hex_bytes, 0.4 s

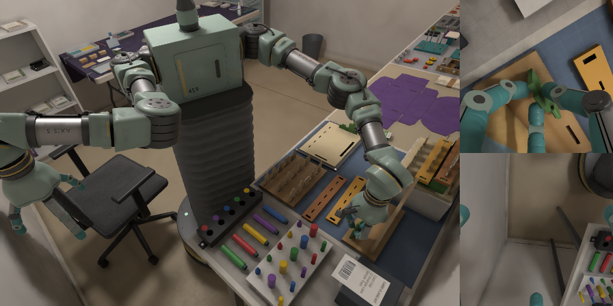R -418 473 336, 0 100 0, 92 0 38, 142, tips 0 -82 147, 71 41 147, -71 41 147. L 313 724 416, -4 100 4, -71 -5 71, 17, tips 0 16 147, 14 -8 147, -15 -9 147. Base. Camera 781, -6 68 73, 100 9 0

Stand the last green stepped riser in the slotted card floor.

800800800800800800000800800800800800800800800800807813815800800800FFF8007F47F87F080B7F98518327F9800800800
